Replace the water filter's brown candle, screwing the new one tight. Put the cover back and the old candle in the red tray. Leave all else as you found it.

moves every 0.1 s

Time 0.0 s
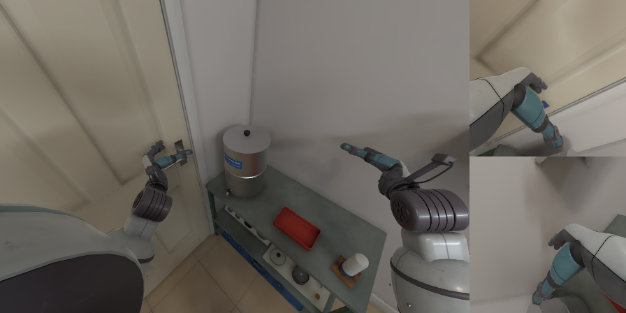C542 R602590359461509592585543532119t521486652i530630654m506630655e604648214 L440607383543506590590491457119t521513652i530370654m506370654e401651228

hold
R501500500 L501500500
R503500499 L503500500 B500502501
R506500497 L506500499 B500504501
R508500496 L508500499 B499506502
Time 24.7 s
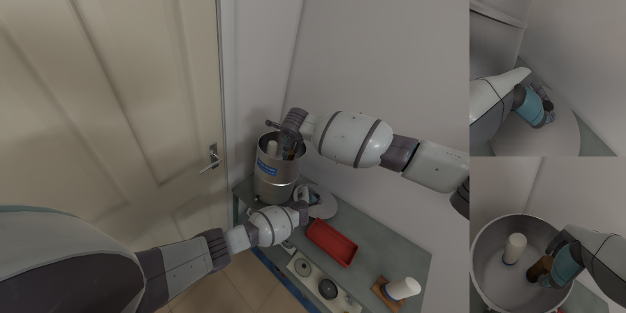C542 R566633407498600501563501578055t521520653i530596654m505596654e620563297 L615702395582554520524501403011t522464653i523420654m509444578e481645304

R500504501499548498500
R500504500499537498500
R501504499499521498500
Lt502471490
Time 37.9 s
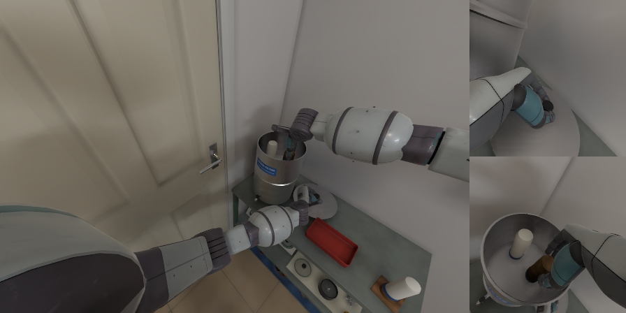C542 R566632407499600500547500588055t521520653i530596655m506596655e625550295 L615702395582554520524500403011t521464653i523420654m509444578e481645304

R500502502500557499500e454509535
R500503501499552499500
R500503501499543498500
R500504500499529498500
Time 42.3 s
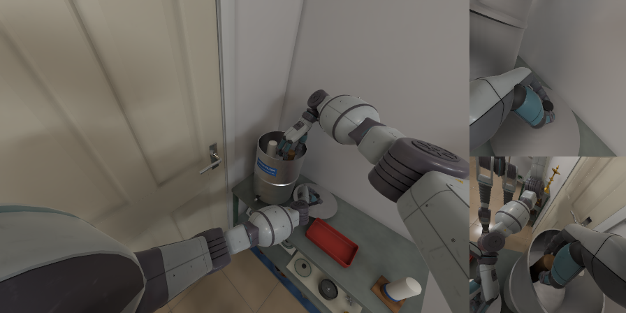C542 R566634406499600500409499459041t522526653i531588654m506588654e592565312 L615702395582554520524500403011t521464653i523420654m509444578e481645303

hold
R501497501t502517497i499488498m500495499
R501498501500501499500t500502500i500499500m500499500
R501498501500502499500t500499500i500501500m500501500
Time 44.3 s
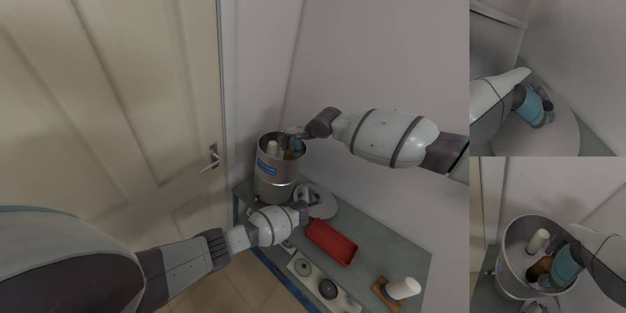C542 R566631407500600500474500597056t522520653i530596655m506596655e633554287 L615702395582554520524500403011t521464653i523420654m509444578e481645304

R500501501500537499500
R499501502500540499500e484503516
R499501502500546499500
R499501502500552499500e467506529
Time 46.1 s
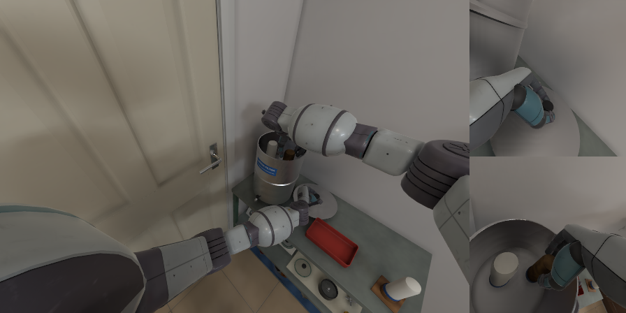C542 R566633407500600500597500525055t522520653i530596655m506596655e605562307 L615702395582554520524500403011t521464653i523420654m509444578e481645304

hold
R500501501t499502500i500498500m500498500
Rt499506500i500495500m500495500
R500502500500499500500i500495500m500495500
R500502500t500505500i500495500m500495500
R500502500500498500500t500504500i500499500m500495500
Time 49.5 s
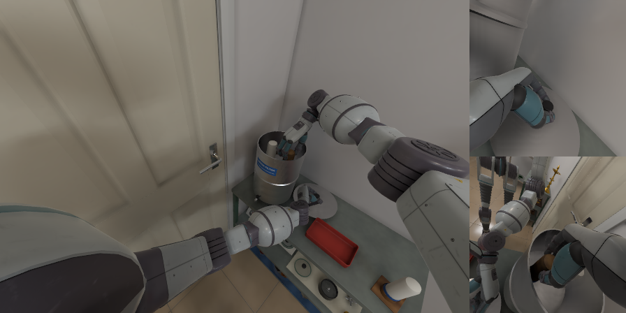C542 R567634406499600500409499458041t523527653i530589655m506588655e592565313 L615702395582554520524500403011t521464653i523420654m509444578e481645303

R500498501t500525494i499484496m501492497
R500498500500502499500t500509498i500494499m500497499
R500499500t500499500i500501500m500501500
R501499500500505499500
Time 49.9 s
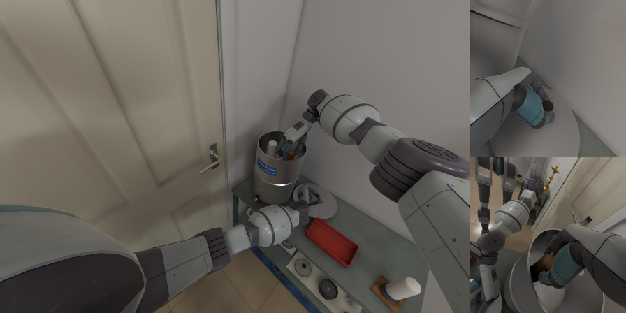C542 R567634406499600500408499460044t522525653i530590655m505589655e593565313 L615702395582554520524500403011t521464653i523420654m509444578e481645304

R500498500500517499500i500501500 Lt503471490
R500497499500531499500t500500499m500501500e552505473
R501497498500543500500t500499500i500502500m500503500
R501498498501549501500t500495500i500506500m500506500e565504458
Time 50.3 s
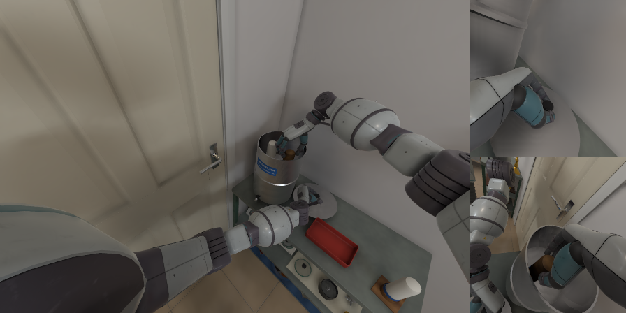C542 R566632406502600499400502504048t522523653i530592655m505591655e609566304 L615702395582554520524500403011t522464653i523420654m509444578e481645304

R500499499501548502500t500495500i499507500m500506500e557496460
R499499499502544502500t499497500i499503500
R498500500502541501500m500501500e536483472
R498500500502537501500
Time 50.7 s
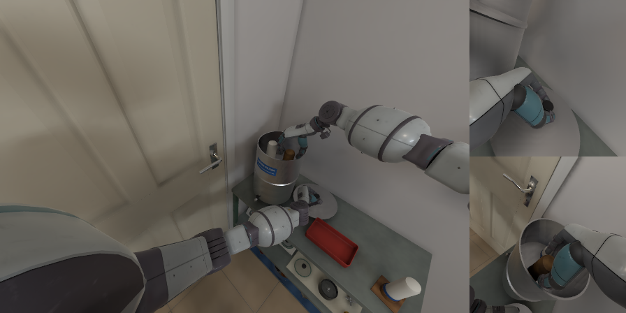C542 R566632406501600499420501560056t521519653i529596655m505596655e627562291 L615702395582554520523500403011t522464653i523420654m509444578e481645304

R499499500501533502500t500501500
R500500499501530501500e513477491
R500501500501530501500
R499500501501530500500e506490495
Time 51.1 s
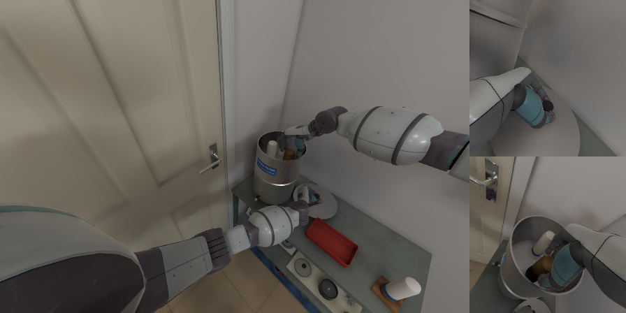C542 R566631406500600500448500586055t522520653i529596655m505596655e633553287 L615702395582554520524500403011t522464653i523420654m509444578e481645304

R499501500501530500500
R500501500500530500500
R501499501501533500500
R500500502501537499500
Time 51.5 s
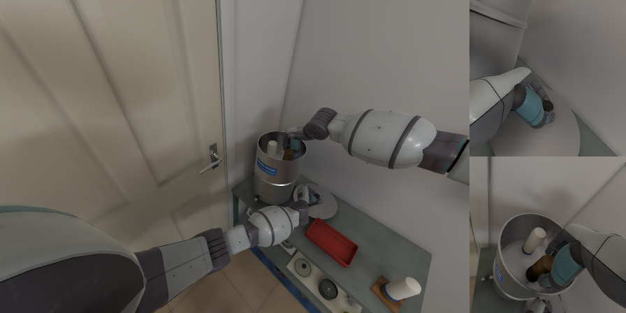C542 R566632406499600500495500600055t522520653i529596655m505596655e633553287 L615702395582554520524500403011t522464653i523420654m509444578e481645304

R499500502501540499500
R499500502500545499500e477504521
R499502502500551499500
R500502502500555499500e459506533
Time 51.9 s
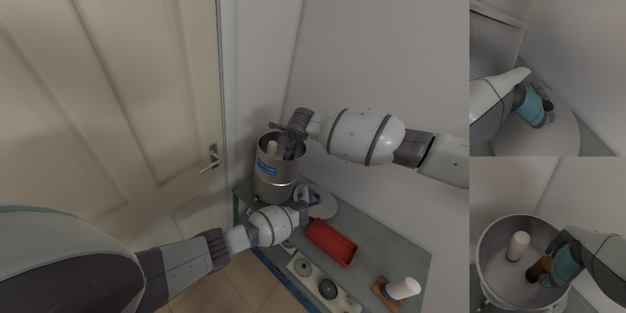C542 R566632407499600501557500582055t522520653i529596655m505596655e625555294 L615702395582554520524500403011t522464653i523420654m509444578e481645304

R500503501499557499500
R500502501499551499500e454510532
R499505500499542498500
R500505500499527498500
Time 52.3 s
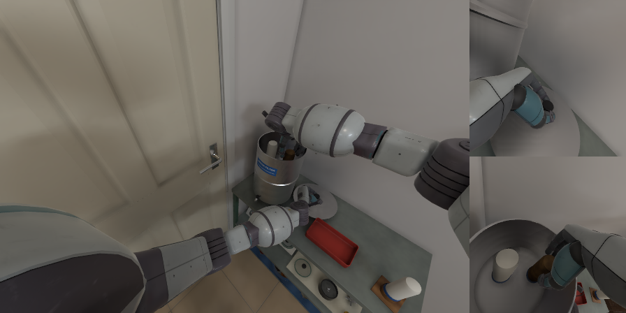C542 R566633407499600501595500531055t522520653i529596655m505596655e609560305 L615702395582554520524500403011t522464653i523420654m509444578e481645303

R500502500499513499500
hold
hold
hold
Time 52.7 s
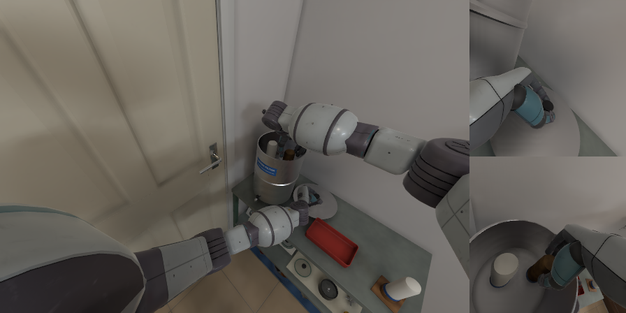C542 R566633407500600501597500525055t522520653i529596655m505596655e605561307 L615702395582554520524500403011t522464653i523420654m509444578e481645304

R500501500
Ri500499500m500499500
R500501500t500504500i500495500m500495500
R500502500t500505500i500494500m500494500
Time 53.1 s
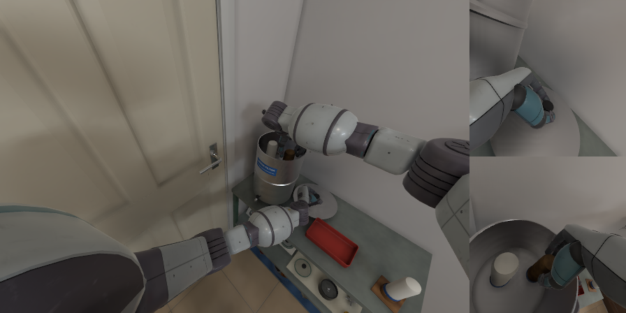C542 R566633407500600500597500525050t522522653i529593655m506593655e605561307 L615702395582554520524500403011t522464653i523420654m509444578e481645304

R500502500500499500500i500494500m500494500
R500502500t500504500i500498500m500494500
R500502500500498500500t500504500m500500499
R500502500500498500500t500501499i500497499m500498499
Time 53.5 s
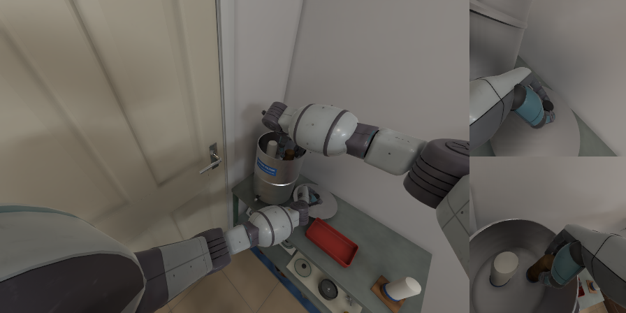C542 R566634407500600501596500527044t522525653i529591655m505590655e605561307 L615702395582554520524500403011t522464653i523420654m509444578e481645304

R500501500499490500500t500512498i500489498m501495498
R500501500499480500500t501523495i500482496m501490498e518492490
R499500500500465500500t502529493i500479495m501489497
R499500499500452501500e542487473
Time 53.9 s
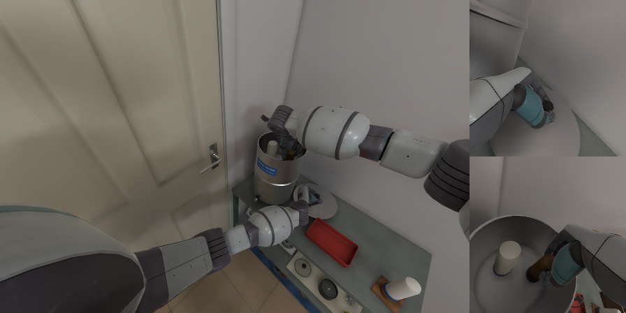C542 R566634407501600500581499558041t521527653i530589654m506589654e612559304 L615702395582554520524500403011t522464653i523420654m509444578e481645304

R500501499500444501500t503529492i500479495m500488497
R500501499500442501500e543490467
R500501499500447501500
R500501499500453501500e525486479 Lt501471490
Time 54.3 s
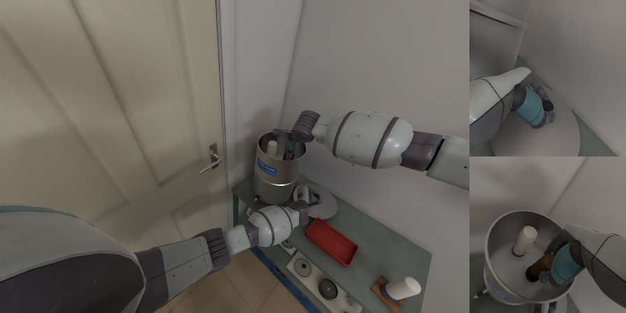C542 R566634407502600500519500598040t522527653i530588655m505588654e628555292 L615702395582554520523500403011t522464653i523420654m509444578e481645304

R500502499499458502500
R500502499499463502500e511491490
R500502499499468502500
R500502499500470501500
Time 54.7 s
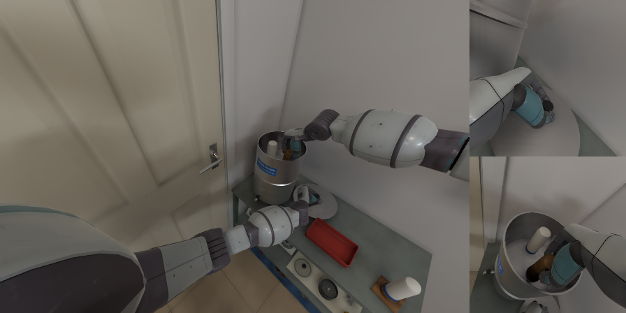C542 R566633406501600500469500595040t522527653i530588655m505588655e632551288 L615702395582554520524500403011t522464653i523420654m509444578e481645304

R500502499499470501500
R501501500499470501500
R500501500499470501500
R500501500499471500500e489533504
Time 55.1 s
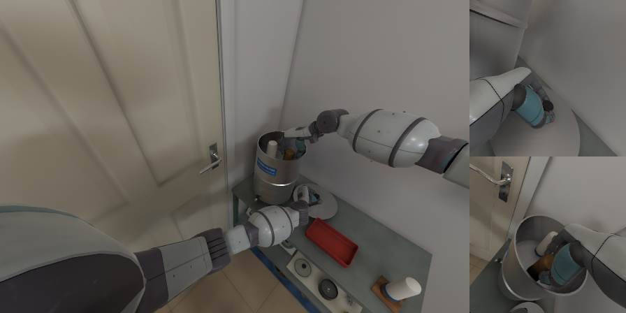C542 R566633406500600501437499578040t522527653i530588655m505588655e632557287 L615702395582554520524500403011t522464653i523420654m509444578e481645304

R500501500498470500500
R501500500498466500500
R501500500499461500500
R501500500499458500500e463506530
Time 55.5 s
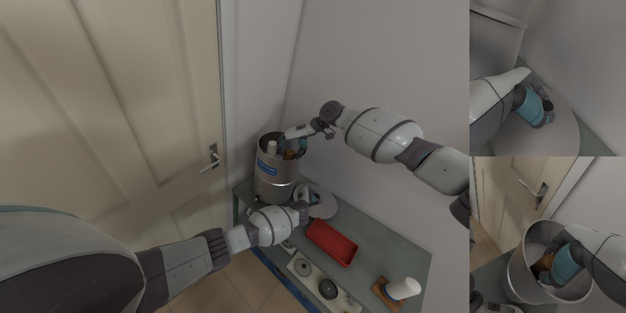C542 R566633406499600501406499534040t522527653i530588655m505588655e624568292 L615702395582554520524500403011t522464653i523420654m509444578e481645304

R501499500499453499500
R501498501499450498500
R501497501499454498500
R501497501499463498500
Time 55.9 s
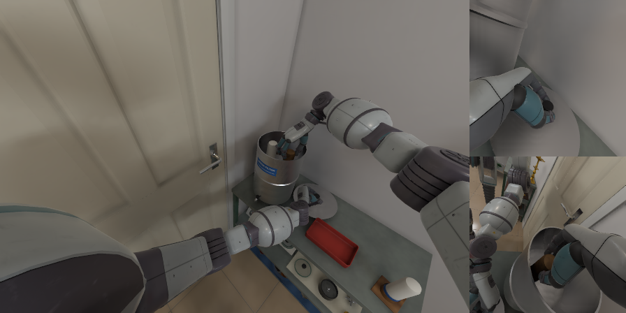C542 R567633406499600501404499471041t523527653i530588655m505588655e603567307 L615702395582554520524500403011t522464653i523420654m509444578e481645303

R501497500499478498500
R501497500499491498500
hold
hold
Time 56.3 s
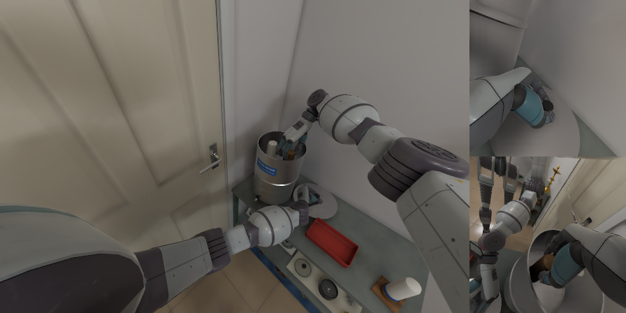C542 R566633406499600500409499458040t523527653i530588655m505587655e592565313 L615702395582554520524500403011t521464653i523420654m509444578e481645303

R501498500500501499500t500523494i499485496m501492497
R500499500t500508499i500495499m500497499
R500499500500502499500t500499500i500501500m499500500
R500499500500505499500m500501500
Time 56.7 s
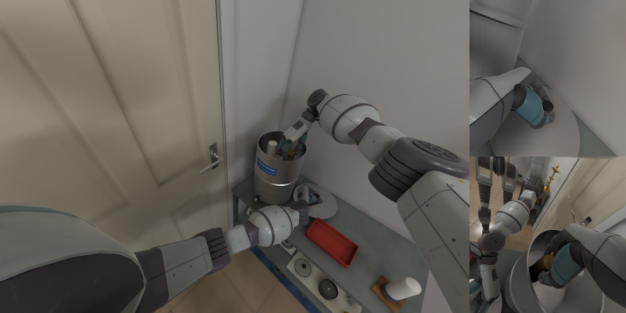C542 R566633406500600500408500460044t523525653i530590655m505589655e593565313 L615702395582554520524500403011t521464653i523420654m509444578e481645304

R500498500500517500500e531500486
R500498499500531500500t500500499i500501500m500501500
R501498498500543500500t500498500i500503500m500503500
R500498498501549501500t500495500i500506500m500507500e564506457
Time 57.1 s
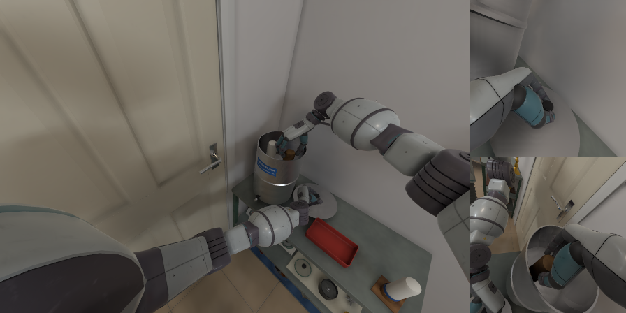C542 R566632406502600499400502504048t522523653i530592655m505591655e609566304 L615702395582554520524500403011t521464653i523420654m509444578e481645304

R499498499502548502500e557495459
R499499499502544502500t499498500i499503500
R498500500502541502500i499500500e536483473
R498501500502537502500
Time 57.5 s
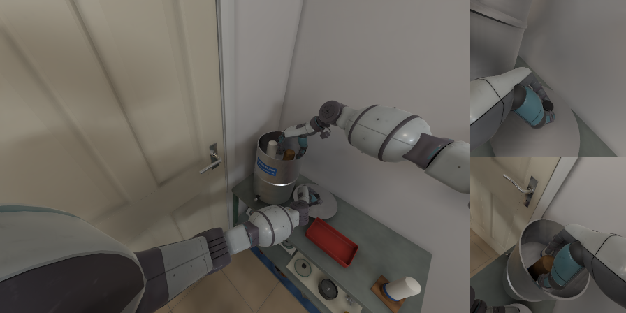C542 R566631406501600499420501560056t522520653i530596655m505596655e627562291 L615702395582554520523500403011t521464653i523420654m509444578e481645304

R499499500502533501500
R500500500501530501500
R500500501501530501500
R499501500501530500500e505490496
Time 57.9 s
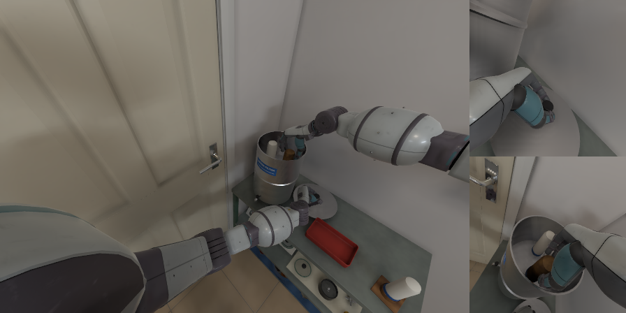C542 R566631406500600500453500588055t522520653i530596655m505596655e633553287 L615702395582554520523500403011t521464653i523420654m509444578e481645304

R499500500501530500500
R499500501500530500500
R500499501500533500500
R499500502501537499500
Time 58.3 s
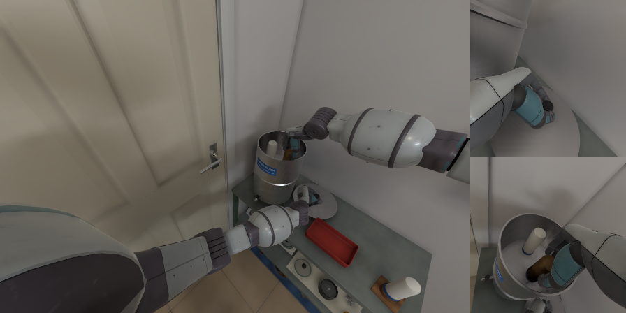C542 R566631406499600499495500600055t522520653i530596655m505596655e632552288 L615702395582554520524500403011t521464653i523420654m509444578e481645304

R500500502501540499500
R499501502500545499500e478504520
R500501502500551499500
R499502502500555499500e460506533
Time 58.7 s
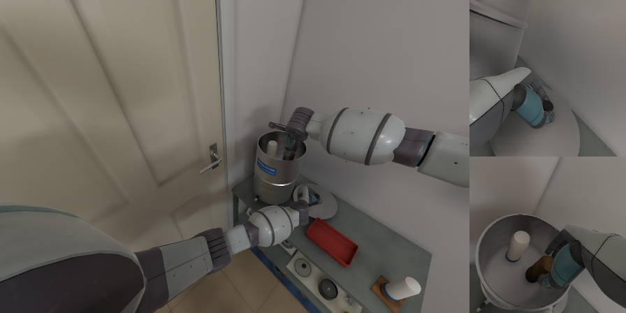C542 R566631407499600500549500587055t522520653i530596655m505596655e625554295 L615702395582554520524500403011t521464653i523420654m509444578e481645304

R499503501500556499500
R500503501499551498500e454510531
R500504500499543498500
R500504500499528498500
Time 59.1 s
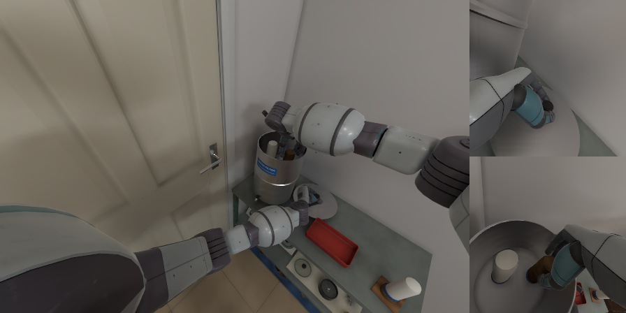C542 R566632407499600501594500535055t522520653i530596655m505596655e609558305 L616702395582554520524500403011t521464653i523420654m509444578e481645303

hold
hold
hold
hold
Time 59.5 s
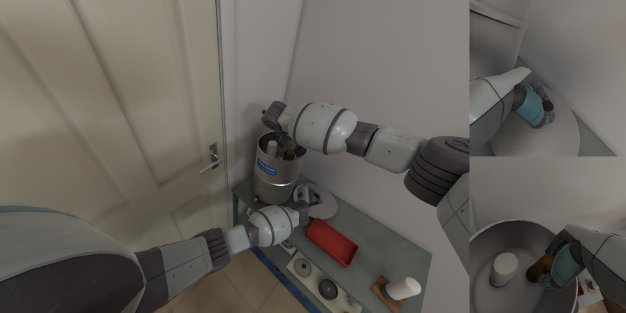C542 R566633407500600500597500525055t522520653i530596655m505596655e605560308 L615702395582554520524500403011t521464653i523420654m509444578e481645304

Rt500503500i500497500m501497500
R500502501t500505500i500494500m501494500
R500502501500499500500t500505500i500494500
R500502500t500504500i500494500m500494500
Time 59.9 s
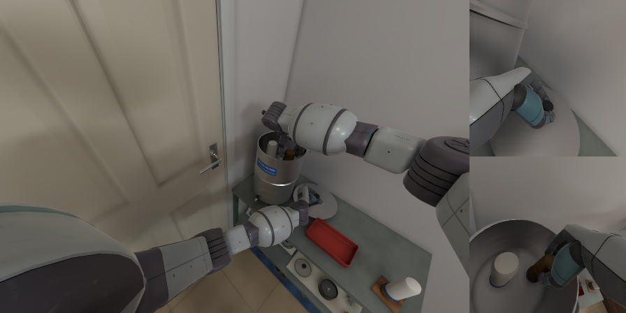C542 R566633407501600500597499526046t522524653i529591655m506591655e605560308 L615702395582554520524500403011t521464653i523420654m509444578e481645304

R500501500500499501500t500504500i500499500m500498500
R500501500500497501500t499500500i500498499
R500501499500487500500t500511498i500491498m500496498e512494494
R499501499500475500500t501522495i500483496m500492497
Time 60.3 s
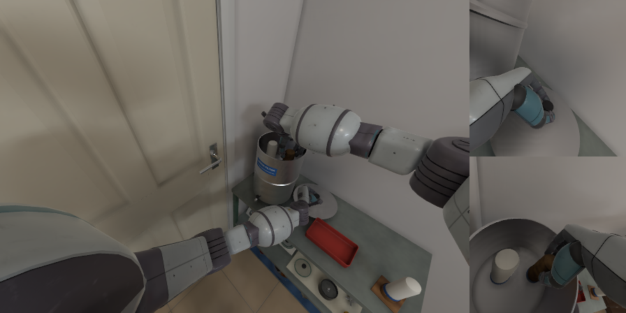C542 R566634407500600500595500533044t522525653i530590655m506590655e607560306 L615702395582554520523500403011t521464653i523420654m509444578e481645303

R499500499499460500500t502530492i500479495m500489497e535488479
R500501499499449501500t502528493
R500501498500443501500t503529492i499479495m500489497e546489467
R500501498500443501500
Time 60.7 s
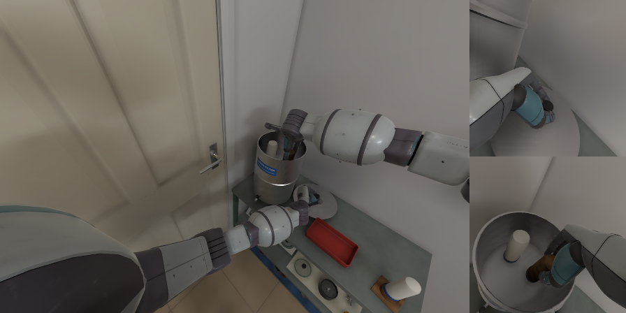C542 R566634407501600500556500583041t522527653i530588654m505589654e622555297 L615702395582554520523500403011t521464653i523420654m509444578e481645304

R500501498500448501500e532490473
R501501498499455502500t502529492e522487480
R501501499499460502500
R501501499499465501500
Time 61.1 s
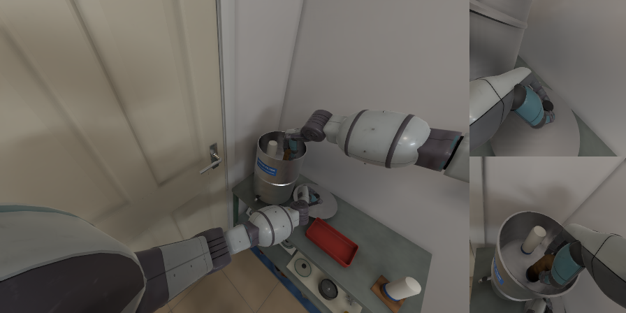C542 R566634407501600500487500599041t522527653i529588655m505588654e631551289 L616702395582554520524500403011t521464653i523420654m509444578e481645304

R501501499500468501500e506500495
R501501499500470501500
R501501500499471501500
R501501500499471501500
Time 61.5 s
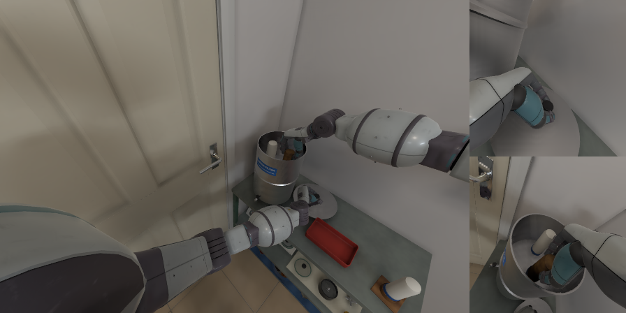C542 R566633406501600501448500586041t522527653i529588655m505588654e633552287 L615702395582554520524500403011t521464653i523420654m509444578e481645304

R501501500499471501500e493530502
R501500500499470500500e489539504
R501500500499469500500e482540509
R501500500499465500500
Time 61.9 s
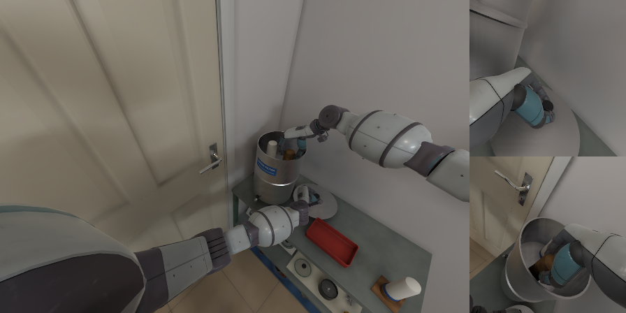C542 R566633406500600501418499557041t522527653i529588655m505588654e629566289 L615702395582554520524500403011t521464653i523420654m509444578e481645304

R501499501499461499500
R501499501499457499500t501529492m501490497
R501498501499452499500
R501498501499451499500e438487545
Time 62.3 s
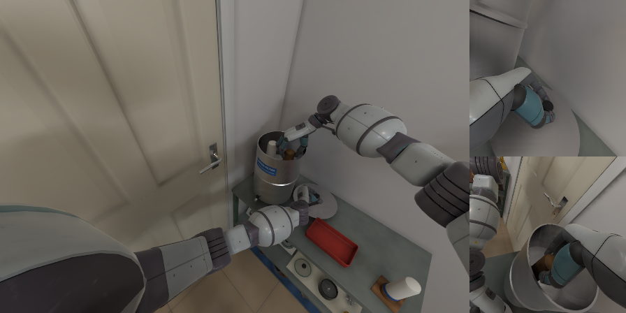C542 R566633406499600501400499507041t522527653i529588655m505588654e614570300 L615702395582554520524500403011t521464653i523420654m509444578e481645304

R500497502499455498500
R500496502499465498500
R500496501499481498500
hold
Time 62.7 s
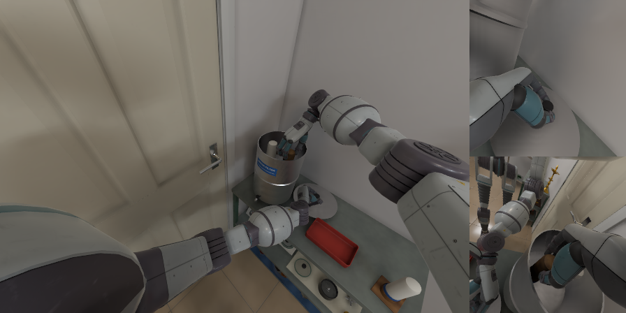C542 R567633406498600500409499459041t523527653i530588655m505588654e593566312 L616702395582553520524500403011t521464653i523420654m509444578e482645303

R500496500500499498500
hold
Rt499527493i500481495m501491497
R500497501t500512498i500491498m501496499
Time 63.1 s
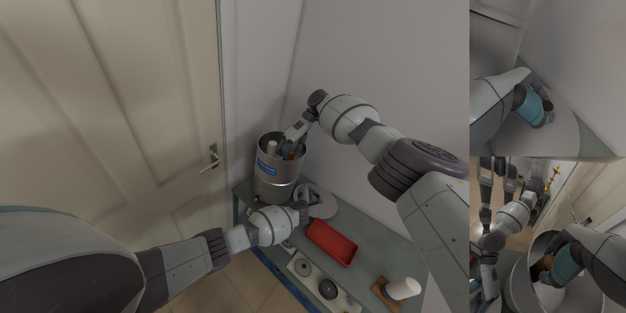C542 R567633406499600500409499459041t522527653i530588655m505588654e592565312 L615702395582554520524500403011t521464653i523420654m509444578e481645303

R500498501500501499500t501500500i499500500m499500500
R500499500500502499500t500499500i499501500m500501500
R500500500500503499500m500501500
R500500500500513500500t499500500i500501500m500501500
